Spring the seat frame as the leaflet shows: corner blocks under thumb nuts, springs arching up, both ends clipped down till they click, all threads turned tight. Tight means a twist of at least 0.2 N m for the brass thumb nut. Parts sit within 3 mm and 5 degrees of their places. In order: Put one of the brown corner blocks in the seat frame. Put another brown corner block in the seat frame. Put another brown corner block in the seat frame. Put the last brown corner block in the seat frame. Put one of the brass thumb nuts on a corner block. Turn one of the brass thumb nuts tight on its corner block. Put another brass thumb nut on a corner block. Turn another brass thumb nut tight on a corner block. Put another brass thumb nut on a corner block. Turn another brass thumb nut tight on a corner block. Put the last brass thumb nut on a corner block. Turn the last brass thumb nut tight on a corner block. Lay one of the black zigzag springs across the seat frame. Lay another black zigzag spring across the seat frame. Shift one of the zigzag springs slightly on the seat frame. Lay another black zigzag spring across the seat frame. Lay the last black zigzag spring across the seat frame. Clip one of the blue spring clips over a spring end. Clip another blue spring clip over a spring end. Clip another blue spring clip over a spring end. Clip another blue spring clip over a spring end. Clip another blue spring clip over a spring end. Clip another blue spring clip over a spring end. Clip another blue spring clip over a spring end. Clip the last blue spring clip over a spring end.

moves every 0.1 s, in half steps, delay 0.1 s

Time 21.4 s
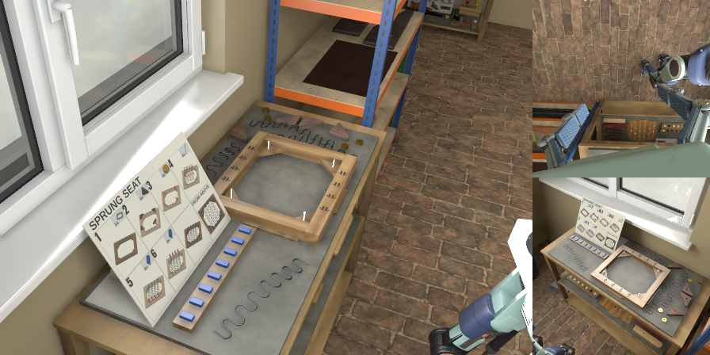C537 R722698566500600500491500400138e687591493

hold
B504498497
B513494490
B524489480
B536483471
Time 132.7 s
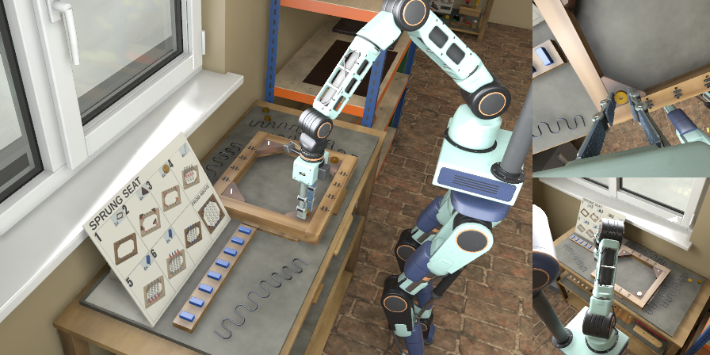C537 R546753537501600500557500582025e596618571

R500500500500612500500
R500498500500610500500
R500498500502610500495
R500498500502608500500
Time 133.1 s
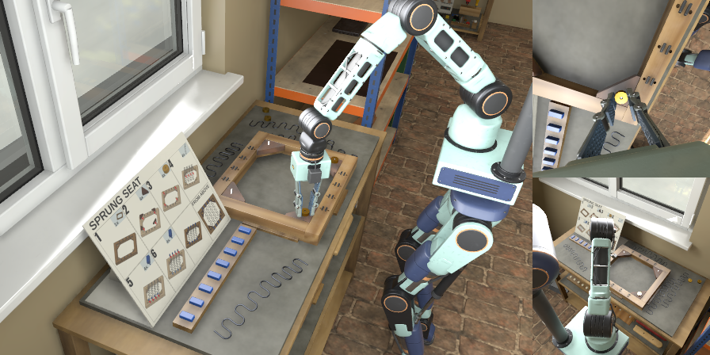C537 R546753538501600499599499513024e599616563

R500498500500610500500
R500498500500608500500e515500456
R500498500502610500500
R500498498502610500500
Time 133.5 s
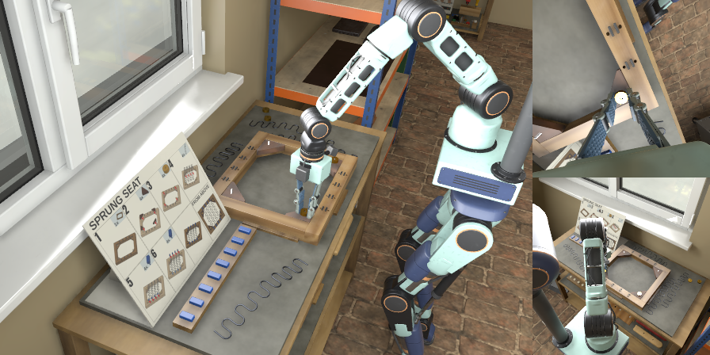C537 R546753538500600500569499427024e602616552

R500498498500610500500
R498498500500610500500
R498498500500608500500
R498498500500610500500
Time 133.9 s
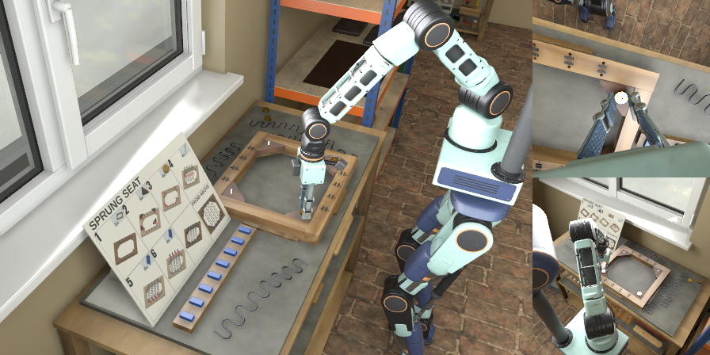C537 R546753538501600500502500400024e604617546

R499498498500610500500
R500498498502610500500e516514454
R500498498502608500500
R500498498500608500500
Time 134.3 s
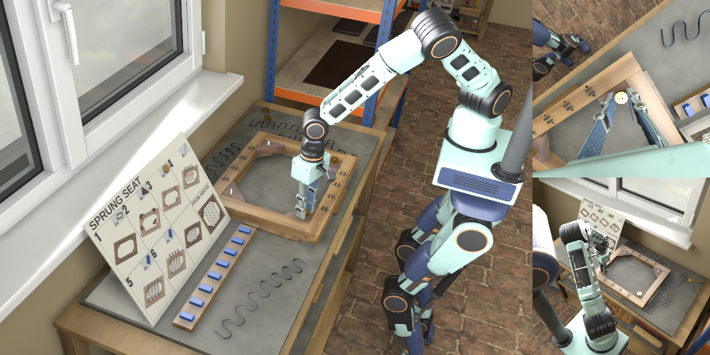C537 R546753538500600500427500431024e607619538

R500498498500610500500
R500498498500608498500
R500498498500610498500e515524458
R500498498500608498500
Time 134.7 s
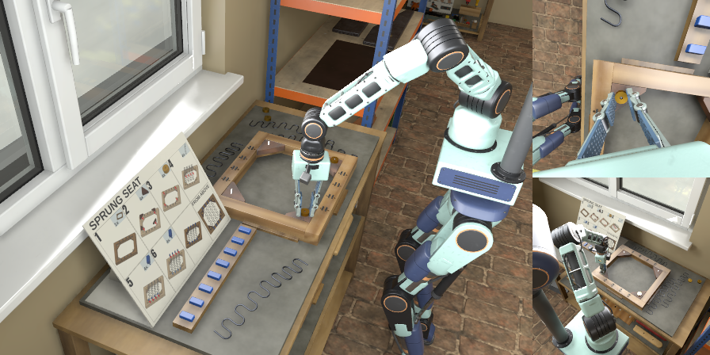C537 R546753538501600499400501509024e610623530

R500498498502600500500
R500498498502562500500
R500498498500522500500
hold
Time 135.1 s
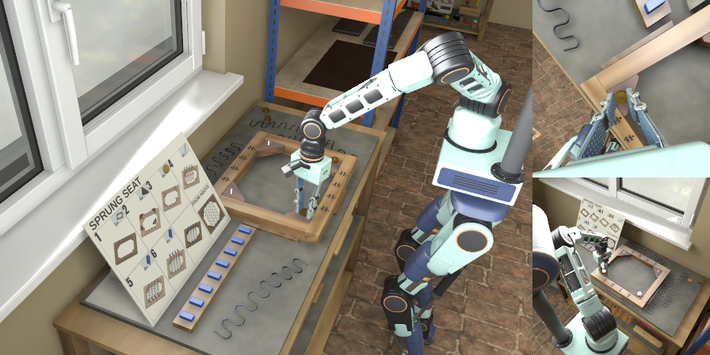C537 R546753538500600500422500563024e612627523

hold
R500500498500452500511
R500500498500406500500
R502500499498390500500e488478532
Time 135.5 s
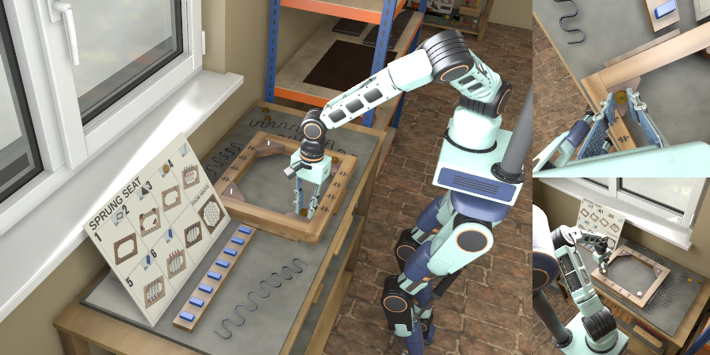C537 R546753537500600500410500543028e612626524

R501500502500390500500
R501500502500390500500
R500500502500392500500
R500500502500390500500
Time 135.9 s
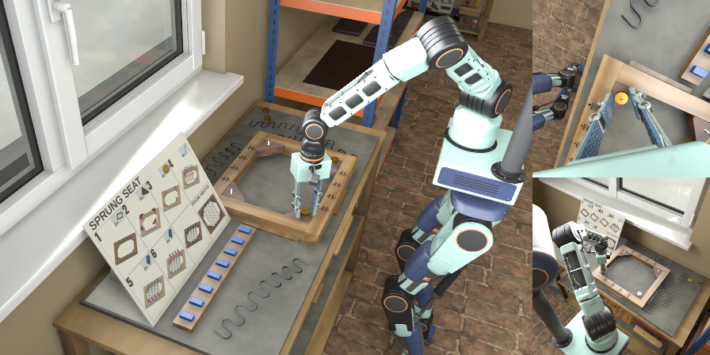C537 R546753538500600500413500451036e608621533

R500500500498392500500
R500500500498392500500
R500498502500390500500
R500500500500392500500e490492532
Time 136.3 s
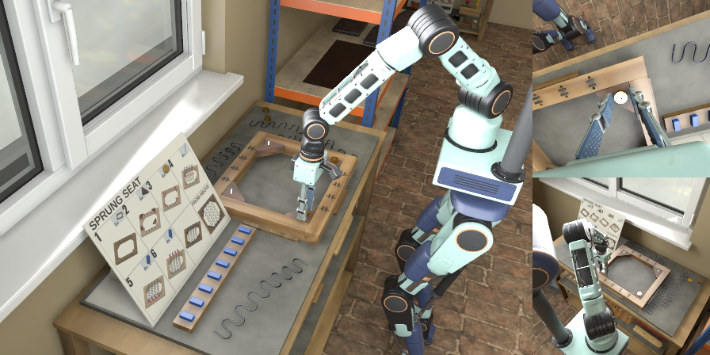C537 R546753538500600500477500403035e605618542

R500500500500390500500
R500500500500392500500
R501500502500392500500
R500500502500390500500
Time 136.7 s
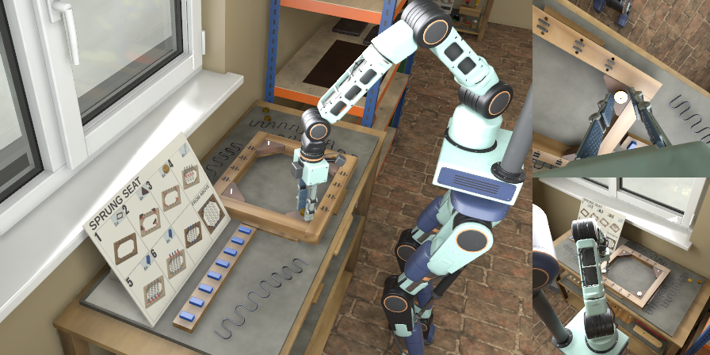C537 R546753538500600500548500412036e603617548

R500500500498392500500
R500500500498390500500
R500500502500392500500e490500531
R500500500500392500500
